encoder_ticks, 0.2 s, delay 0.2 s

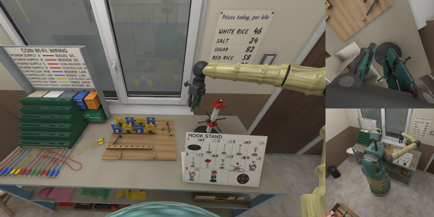R joints 112 43 68 101 -75 -81 13, 760 -193 301, 0 0 -100, 65 -76 0, 30. Torso joints 657. Base. Camera 136 0 772, 77 1 -63, 1 -100 0
3322,2541,2824,3195,1191,1126,2192,30,657,0,0,2048

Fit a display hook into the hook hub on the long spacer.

3284,2469,2817,3168,1149,1092,1856,30,657,0,0,2048
